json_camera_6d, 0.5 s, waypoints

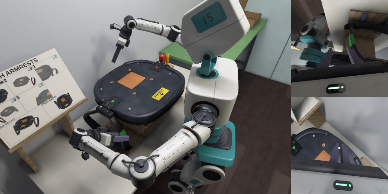R -199 -236 1281, -43 72 55, 7 -58 81, 10. L -122 200 1014, 56 14 81, -81 -10 58, 60. Base. Camera 1057, -3 -75 -66
{"right": {"position": [-0.199, -0.236, 1.281], "rotation": [-0.899, -0.389, -0.202, 0.067, -0.578, 0.813], "gripper": 0.010}, "left": {"position": [-0.122, 0.200, 1.014], "rotation": [-0.166, 0.985, -0.055, -0.810, -0.104, 0.577], "gripper": 0.060}, "base": [0.000, 0.000, 0.000]}

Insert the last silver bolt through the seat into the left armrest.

{"right": {"position": [-0.207, -0.147, 1.164], "rotation": [-0.886, -0.202, -0.418, -0.245, -0.560, 0.791], "gripper": 0.000}, "left": {"position": [-0.122, 0.200, 1.014], "rotation": [-0.166, 0.985, -0.055, -0.810, -0.104, 0.578], "gripper": 0.060}, "base": [0.000, 0.000, 0.000]}
